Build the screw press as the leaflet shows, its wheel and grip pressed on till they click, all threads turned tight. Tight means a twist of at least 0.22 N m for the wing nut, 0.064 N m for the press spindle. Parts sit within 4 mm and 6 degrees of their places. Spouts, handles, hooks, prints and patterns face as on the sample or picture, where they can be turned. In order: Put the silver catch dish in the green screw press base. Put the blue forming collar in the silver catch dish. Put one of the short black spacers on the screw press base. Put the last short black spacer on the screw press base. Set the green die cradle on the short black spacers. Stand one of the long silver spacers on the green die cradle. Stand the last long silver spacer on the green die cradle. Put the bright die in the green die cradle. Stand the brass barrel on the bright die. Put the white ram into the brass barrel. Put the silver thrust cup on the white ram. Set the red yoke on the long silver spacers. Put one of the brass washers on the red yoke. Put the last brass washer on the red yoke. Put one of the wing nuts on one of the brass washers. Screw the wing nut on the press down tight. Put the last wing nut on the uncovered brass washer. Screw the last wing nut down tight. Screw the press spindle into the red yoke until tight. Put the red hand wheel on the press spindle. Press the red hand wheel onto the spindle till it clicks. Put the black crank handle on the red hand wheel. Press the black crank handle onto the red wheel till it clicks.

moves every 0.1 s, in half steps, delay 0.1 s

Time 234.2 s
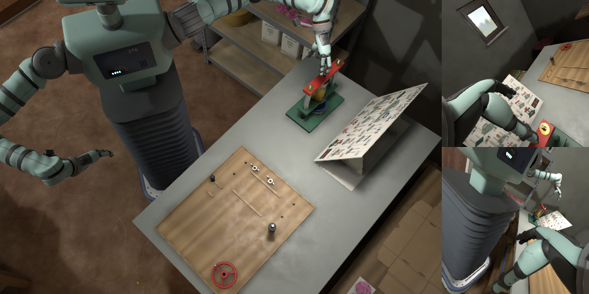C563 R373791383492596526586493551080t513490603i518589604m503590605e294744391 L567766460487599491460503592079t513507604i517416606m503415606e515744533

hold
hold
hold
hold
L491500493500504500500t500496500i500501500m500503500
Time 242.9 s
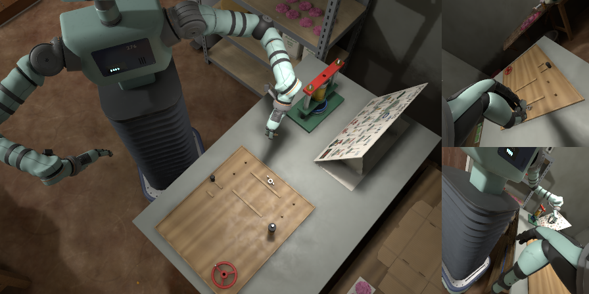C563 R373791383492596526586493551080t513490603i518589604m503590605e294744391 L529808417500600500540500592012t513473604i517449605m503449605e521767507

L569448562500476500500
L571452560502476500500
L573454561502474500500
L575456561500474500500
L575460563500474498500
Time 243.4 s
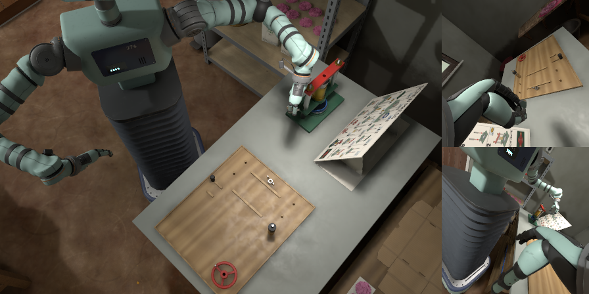C563 R373791383492596526586493551080t513490603i518589604m503590605e294744391 L549794434499600500517500599012t513473604i517449605m503449605e521756519

L575464565502474498500
L574470569502472500500
L574476575500472500500
L569480578500472498500
L567486580502470498500
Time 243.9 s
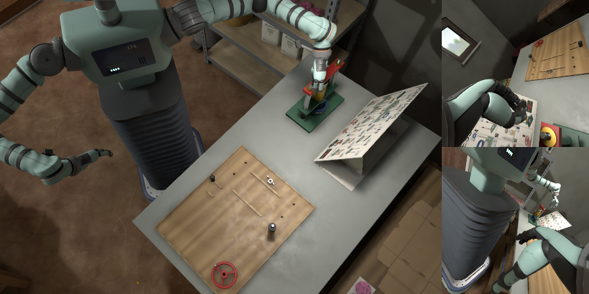C563 R373791383492596526586493551080t513490603i518589604m503590605e294744391 L570786452499600500492500600012t513473604i517449605m503449605e519751525

L565492584502470498500
L563496586502470498500m501505498
L559502587502468500500
L555508585500470500500
L551516579500472498500
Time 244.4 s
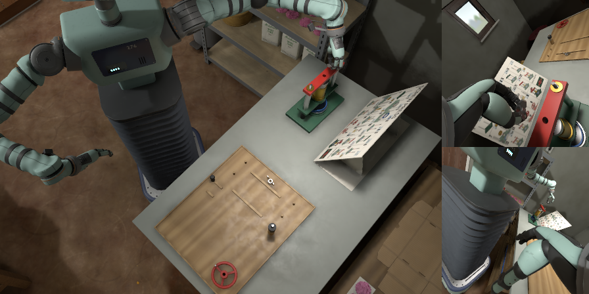C563 R373791383492596526586493551080t513490603i518589604m503590605e294744391 L589784476499600500462500592012t513473604i517449605m504449605e517749528

L541524564502474498500
L530528547502478498500
L516526527502486498500
L505518512502492500500
L499508506
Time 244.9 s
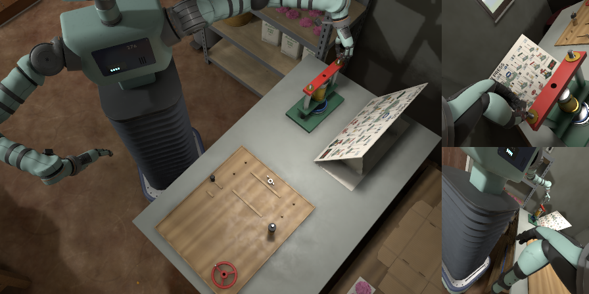C563 R373791383492596525586493551080t513490603i518589604m503590605e294744391 L598791489499600500445500584012t513474604i517449605m504449605e517751527

L498500502500498498500
hold
hold
hold
hold
hold
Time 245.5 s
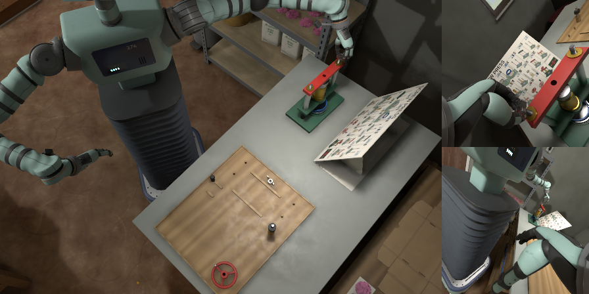C563 R373791383492596525586493551080t513490603i518589604m503590605e294744391 L598792489500600500444500583012t513474604i517449605m504449605e517752528

L496496500
Lt500490498m500506497
hold
hold
L496498500498500498500
L496500498499500494500
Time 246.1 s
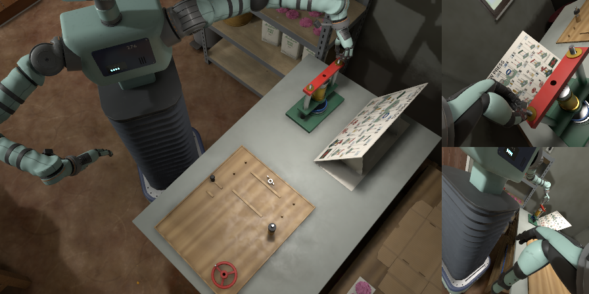C563 R373791383492596525586493551080t513490603i518589604m503590605e294744391 L598792489500600500444500583012t513474605i517450605m504449605e517752528

L496500498499500494500
L496500500499500494500
L496500500
L496500500
L498502500
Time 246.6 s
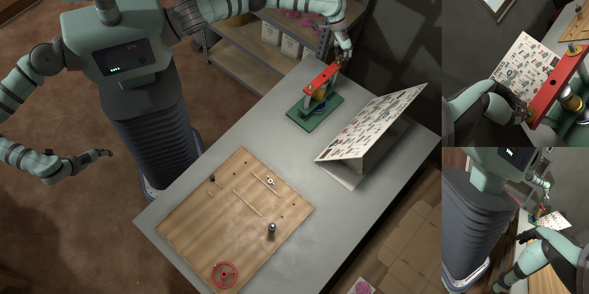C563 R373791383492596525586493551080t513490603i518589604m503590605e294744391 L598793489504600499444503583012t513474605i517450605m504449605e515754529

L498502500
L498502500
L498504502
hold
hold
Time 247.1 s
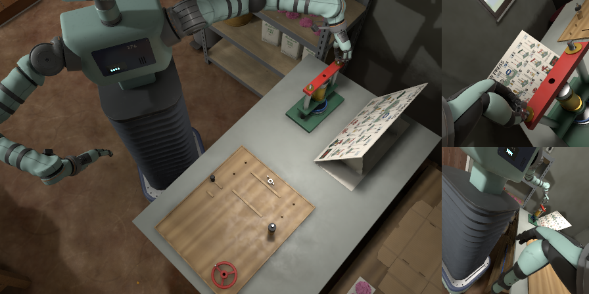C563 R373791383492596526586493551080t513490603i518589604m503590605e294744391 L598795489504600499444503583012t513474605i517450605m504449605e515755529

hold
L498500500
L498504500502500502500
L498506500504500504500
L498506500504500504500
L498502500
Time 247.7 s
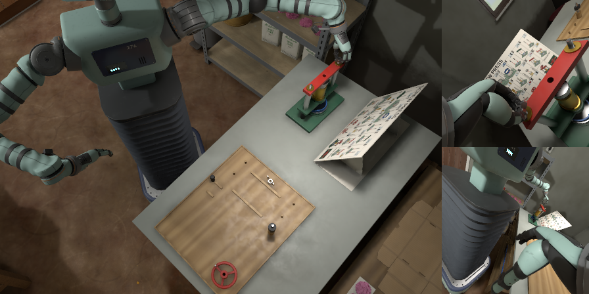C563 R373791383492596525586493551080t513490603i518589604m503590605e294744391 L598797488502600501444501583012t513474605i517450605m504449605e516755528

L498498500502500500500
hold
Lt501489496i500505498m500504498
Lt501492498i500504499m500503499
L496492502498500502500t500497499i500501499m500501499
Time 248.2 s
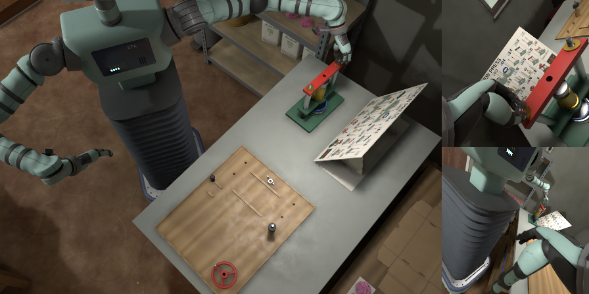C563 R373791383492596525586493551080t513490603i518589604m503590605e294744391 L598798488501600502444499583012t513474604i518450605m503449605e516755527

L496488502496500502500t500501500i500499500m500499500
L498490500496500502500t500502500i500499500
L496492500t500502500i500499500m500499500
Lt500502500i500498500m500498500
L498496502t500505500i500494500m500494500
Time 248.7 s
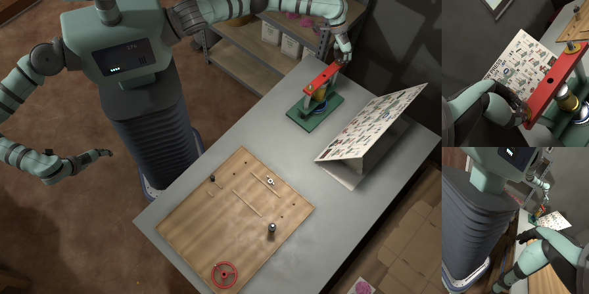C563 R373791383492596525586493551080t513490603i518589604m503590605e294744391 L598797488500600499444501583016t513476604i518448605m503447605e516755527

L505496506500496500500t500510500i500488500m500489500
L515496509500490500500t500513500i500485500m500486500
L532498505500484500500
L542498498500480500500t500506500
L542494484502478498500
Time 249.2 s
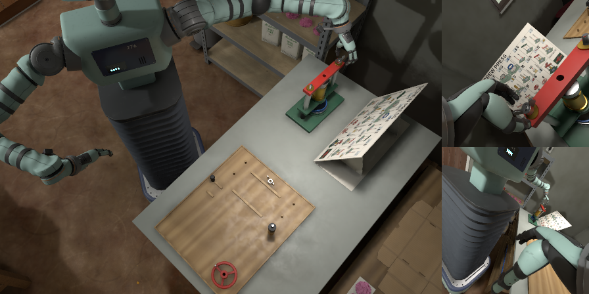C563 R373791383492596525586493551080t513490603i518589604m503590605e294744391 L603797489500600499437500578043t513489605i518433605m503432605e519754524

L533494471502478498500
L517496463500478498500
L501496460500480498500
L483496468500480500500t501496500
L468496479500478500500
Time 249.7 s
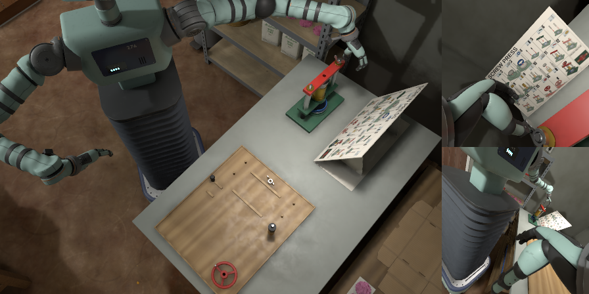C563 R373791383492596525586493551080t513490603i518589604m503590605e294744391 L608797481500600500423500564048t510493604i518432605m503431605e523752518

L460496497498478500500t504496500
L459496512498478500500t505497500
L467496529500478500500t504500500
L478496542500478500500t503502500
L496498548500478500500t501503500
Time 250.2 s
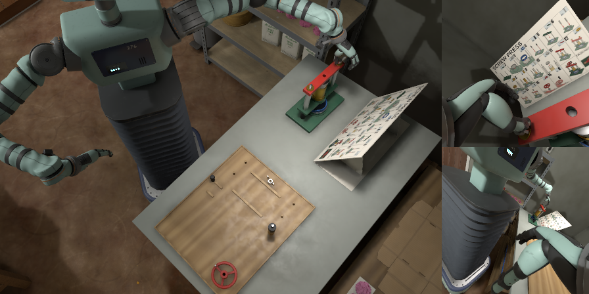C563 R373791383492596526586493551080t513490603i518589604m503590605e294744391 L600797484500600500410500544042t515486604i518432605m503431605e515749531

L514498547500480500500t500504500
L529498537500480500500t498504500
L538498523500478500500t496504500
L542498504500478500500t495502500
L537498487500480500500t495500500
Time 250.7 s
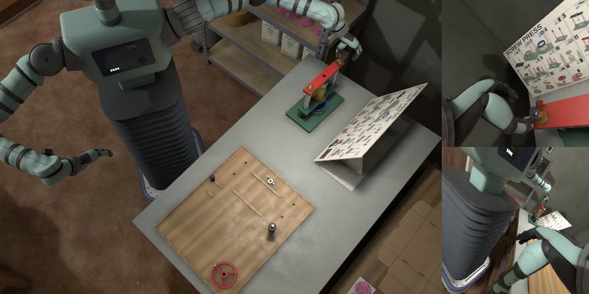C563 R373791383492596525586493551080t513490603i518589604m503590605e294744391 L606797492500600500404500527049t516493604i518432605m503431605e517748530

L524496474500480498500t496497500
L511494467500478498500t497495500
L493496465500478498500t500494500
L477496468500480498500t502494500
L461496483500480500500t505494501
